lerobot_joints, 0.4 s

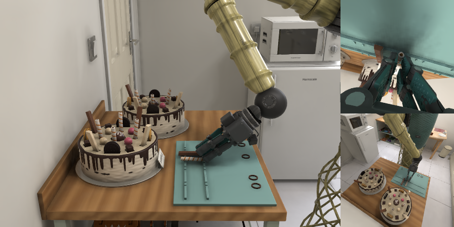R joints 113 11 39 127 -137 -79 -31, 654 -52 47, 73 -24 -64, 32 95 0, 11. Torso joints 703. Base. Camera 1002 799 512, -26 -90 -35, -96 28 -2
{"j1.pos": 113.0, "j2.pos": 10.8, "j3.pos": 39.1, "j4.pos": 127.1, "j5.pos": -136.6, "j6.pos": -79.3, "j7.pos": -30.8, "grip.pos": 10, "t1.pos": 703.0, "forward.pos": 0.0, "left.pos": 0.0, "turn_left.pos": 0.0}

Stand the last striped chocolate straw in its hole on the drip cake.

{"j1.pos": 115.6, "j2.pos": 15.4, "j3.pos": 42.1, "j4.pos": 129.5, "j5.pos": -134.9, "j6.pos": -79.1, "j7.pos": -27.4, "grip.pos": 7, "t1.pos": 702.9, "forward.pos": 0.0, "left.pos": 0.0, "turn_left.pos": 0.0}
